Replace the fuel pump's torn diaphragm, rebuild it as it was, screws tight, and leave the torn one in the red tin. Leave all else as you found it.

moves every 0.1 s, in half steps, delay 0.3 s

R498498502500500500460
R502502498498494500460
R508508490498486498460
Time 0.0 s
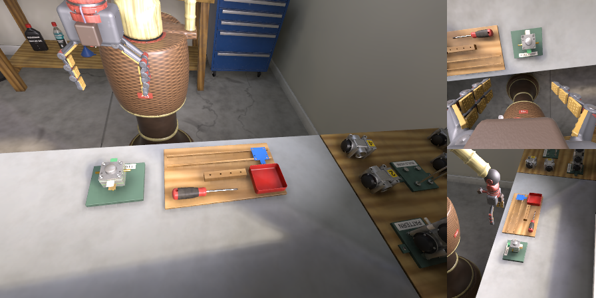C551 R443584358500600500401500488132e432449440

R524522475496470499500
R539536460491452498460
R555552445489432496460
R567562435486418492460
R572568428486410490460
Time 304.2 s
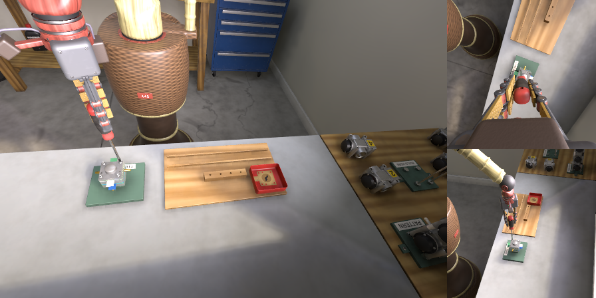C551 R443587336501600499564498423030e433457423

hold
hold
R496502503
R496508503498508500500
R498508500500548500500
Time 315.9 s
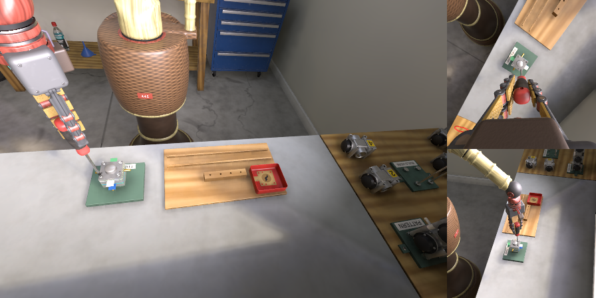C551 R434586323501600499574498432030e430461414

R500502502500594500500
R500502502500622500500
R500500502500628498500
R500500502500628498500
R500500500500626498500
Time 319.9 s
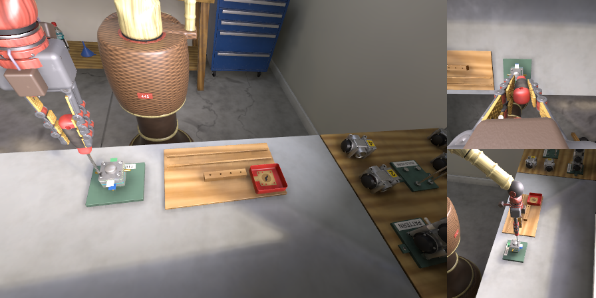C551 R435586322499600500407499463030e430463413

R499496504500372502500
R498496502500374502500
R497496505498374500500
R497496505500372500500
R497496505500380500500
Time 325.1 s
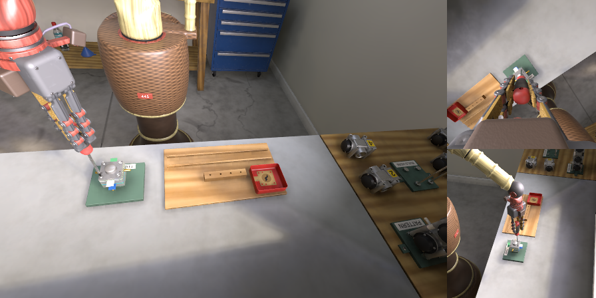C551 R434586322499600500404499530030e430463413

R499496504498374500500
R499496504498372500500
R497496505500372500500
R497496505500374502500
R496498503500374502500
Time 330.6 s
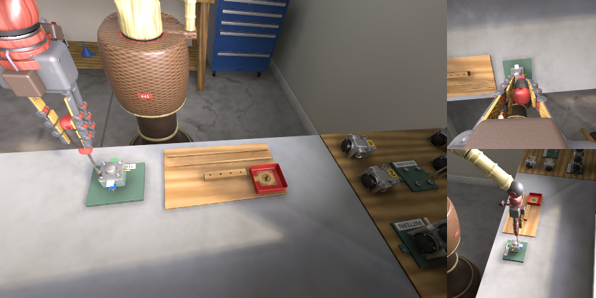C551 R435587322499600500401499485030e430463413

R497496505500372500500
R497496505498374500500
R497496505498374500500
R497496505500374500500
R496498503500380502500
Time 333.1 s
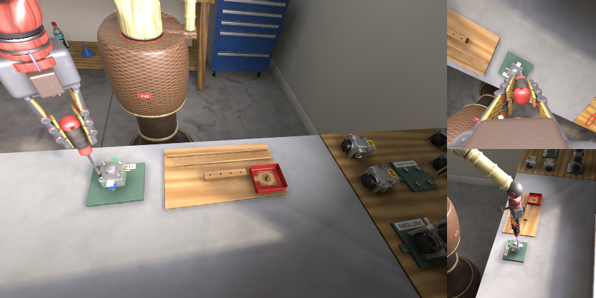C551 R434588323499600499426498433030e431463413

R498500500500628498500
R496500501500628498500
R496500503500628498500
R496500503498628498500
R496500503498626498500
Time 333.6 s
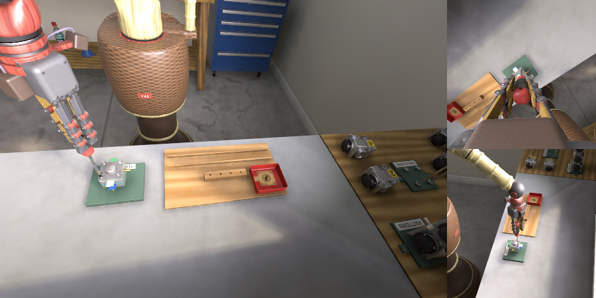C551 R434588322498600501412498548030e431464412

R496500503500626498500
R496500503500628498500
R496500503500628498500
R499500504500628498500
R499500504500620500500
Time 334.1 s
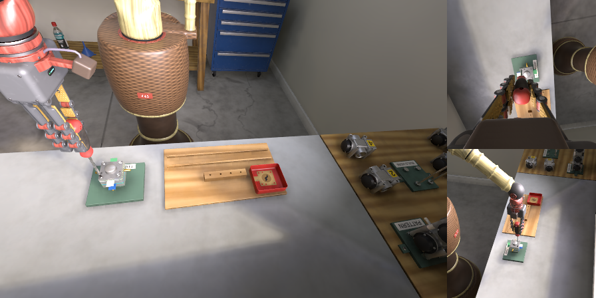C551 R434588322500600501493498600030e430464411

R499494504500578500500
R499488504500524500500
R498488502500456500500
R500490502500404500500
R500494502500378500500
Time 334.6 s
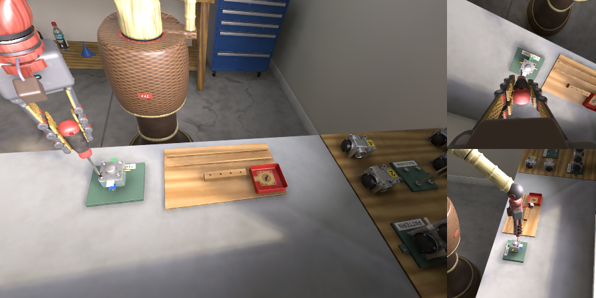C551 R434588322501600501581499559030e430464412

R502496500500374500500
R502496500500374500500
R502496502500374502500
R500496502500374502500
R501496504500374500500
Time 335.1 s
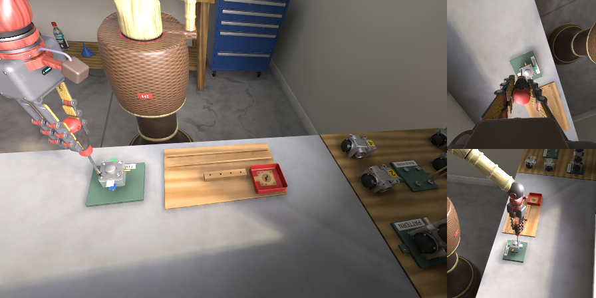C551 R434587322500600502506498600030e430464412

R501496504500374500500
R501496504500374500500
R499496504500372502500
R498496502500372502500
R500496502500374502500
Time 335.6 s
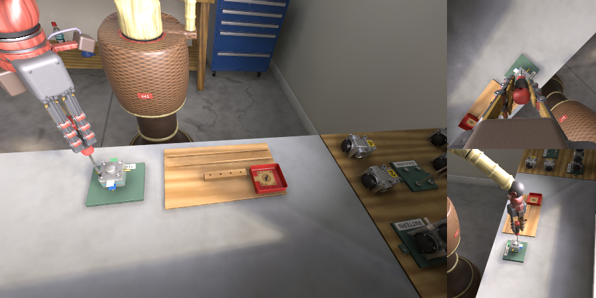C551 R435587322498600501413498550030e431464412

R501496504502374500500
R499496504502374500500
R497496505500374500500
R497496505500372502500
R497498505500372502500
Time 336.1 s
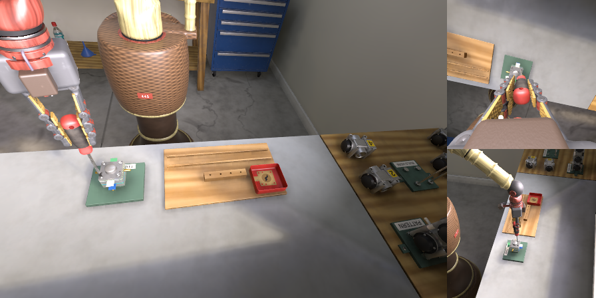C551 R435587323498600499417498444030e431463413

R498498502502374502500
R496498503502374500500
R496496503502372500500
R496496503500380500500
R498496502500424500500
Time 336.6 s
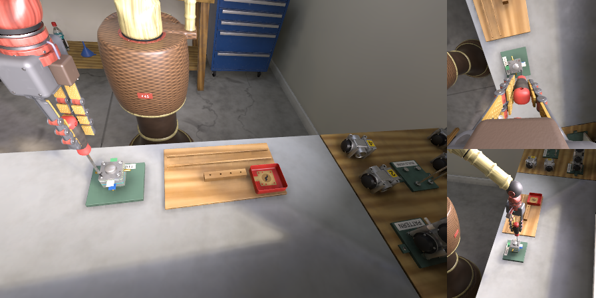C551 R435587323499600499514499401030e431463414

R498496502500470500500
hold
hold
R496502503
R496508501500508500500
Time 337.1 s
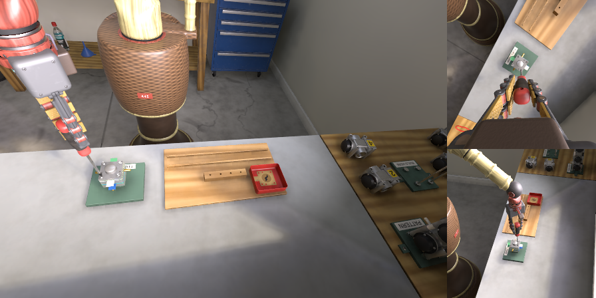C551 R434587323500600499573499432030e430463414

R496508501500548500500
R500502500500594500500
R500500502500620500500
R500500502500628500500
R498500502500628498500
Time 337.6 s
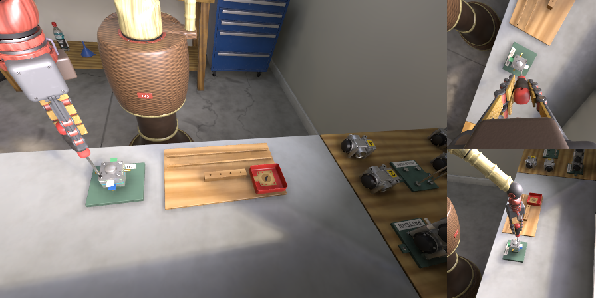C551 R434588323500600499557499418030e430463413

R498500500500628498500
R498500500500628498500
R498500500500628498500
R498500502500628498500
R498500502500628498500
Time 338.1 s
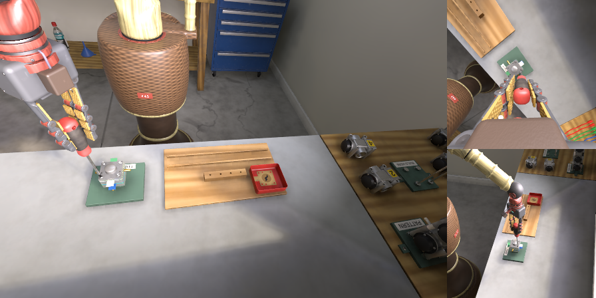C551 R434588322499600500452499412030e430464412

R498500502500628498500
R496500501500628498500
R496500503500628498500
R496500503500628498500
R499500504498628500500
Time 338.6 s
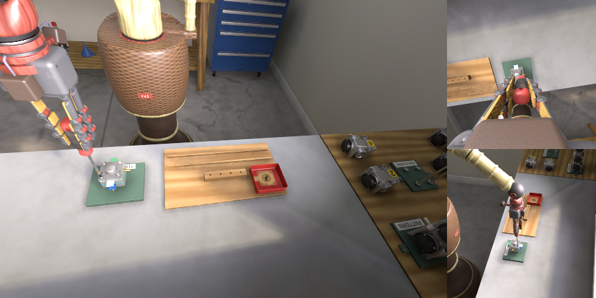C551 R434588322499600501400499493030e430464412

R499500504500628500500
R499500504500628500500
R496500503500628498500
R499500504500628498500
R499500504500628500500
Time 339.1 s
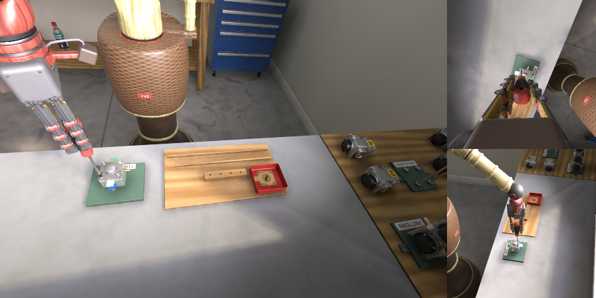C551 R434588322500600501460499592030e430464412

R501500504500628500500
R501500504500620500500
R499494504500578500500
R498488502500524500500
R498484502500458500500
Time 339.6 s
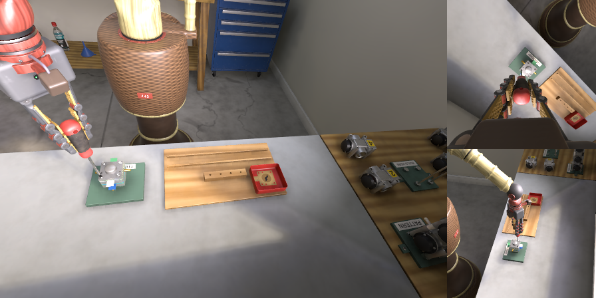C551 R434588322501600500565499576030e429464412

R498484500500406500500
R500486502500378500500
R498490502500374500500
R499492504500374500500
R498494509500374500500
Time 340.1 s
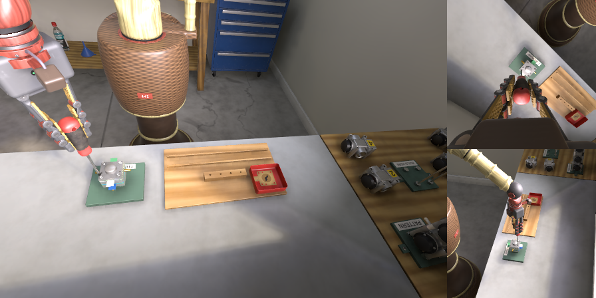C551 R434586322501600500549499587030e430463413

R496496513498374500500
R497496517498374500500
R495496519500374500500
R496496521500372502500
R496498523500372502500
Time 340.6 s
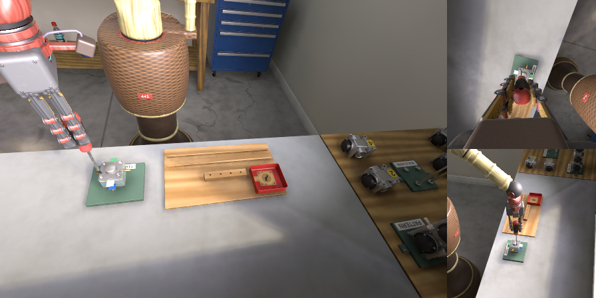C551 R433586324500600500443500582030e430462414

R496496523500374502500
R496496525502374500500
R496496523502374500500
R495498519500374500500
R497498517500372500500
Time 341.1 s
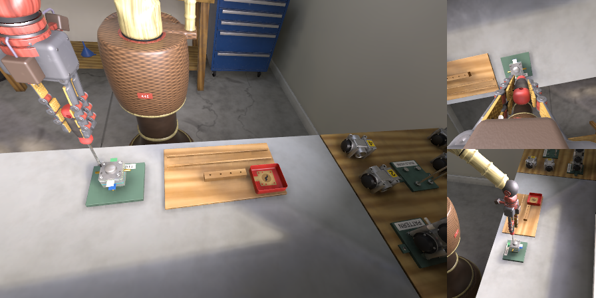C551 R433585329499600500401499485030e430460418

R498496513500372500500
R497496507500374500500
R497498505498374500500
R497500505498374500500
R499500504498372502500
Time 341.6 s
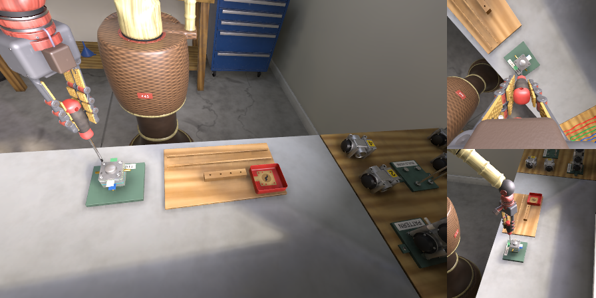C551 R432585333499600500470500404030e429459421

R499500504500380502500
R498498502500422500500
hold
hold
R498496502500500500500
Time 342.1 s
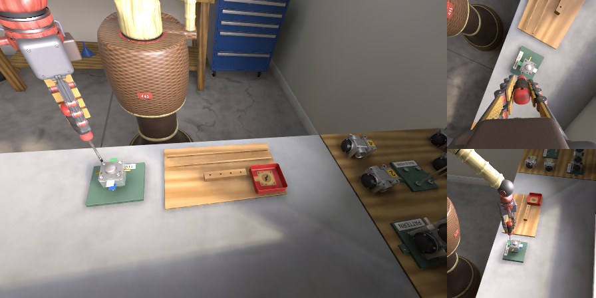C551 R432586333499600499570500428030e429459422

hold
R500502502
R500508502500508500500
R500508502500548500500
R500502502500594498500
R500500502500622498500
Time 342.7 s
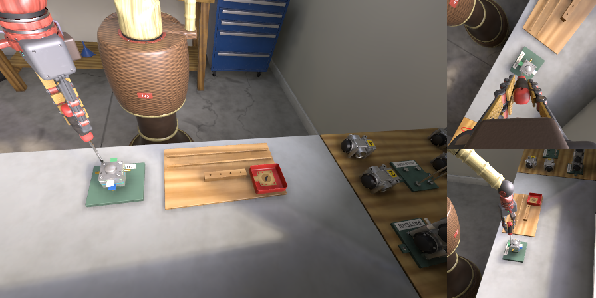C551 R432587333500600499574499432030e429459422

R500500502500628498500
R500500502500626498500
R498500500500626498500
R498500500500626498500
R498500500500628498500
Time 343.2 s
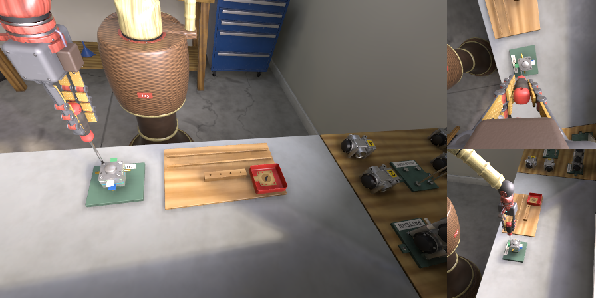C551 R432588333499600499505499400030e429459421

R498500502500628498500
R496500503500628498500
R496500503500626498500
R496500503500626498500
R496500503500626498500
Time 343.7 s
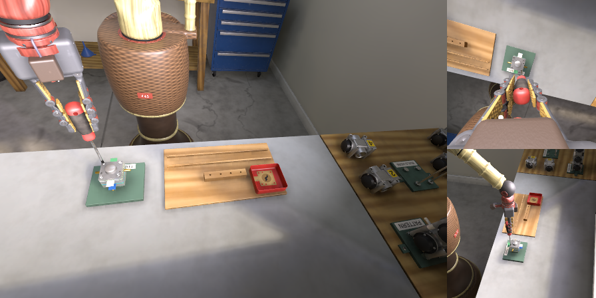C551 R432588333498600500413499451030e430460420

R496500503500628498500
R498500502500628498500
R498500502500628498500
R499500504500626498500
R499500504500626498500
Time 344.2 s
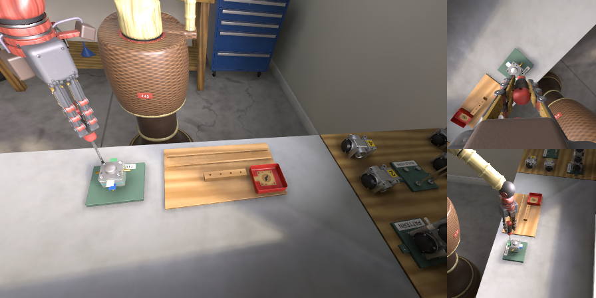C551 R432588333500600501425499566030e429460420

R499500504500628498500
R499500504500628498500
R499500504500628498500
R499498504500618500500
R499494504500576500500
